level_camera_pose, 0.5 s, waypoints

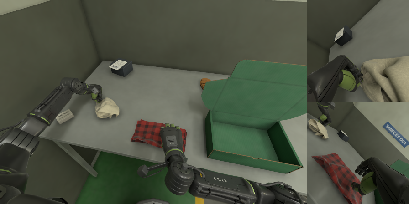R 54 525 285, 6 88 48, -12 -47 87, 30, tips 15 25 124, 21 69 125, 4 70 126, -13 70 122, -27 72 109. L -318 581 562, 0 100 0, -28 0 -96, 0, tips 15 -32 123, 21 -46 124, 5 -43 123, -13 -47 122, -28 -49 110. Base. Head 12 47. Camera 596, 0 73 68, 100 0 0
R514631321506588548488453587030t500500500i500500500m500500500r500500500l500500500 L420645390500600500472500404000t500500500i500500500m500500500r500500500l500500500 B500500500 E500500

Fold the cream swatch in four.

R513631321506588548489453588032t500498500i500502500m500502500r500502500l500502500 L421629391500600501472501404000t503471489i498515492m500504497
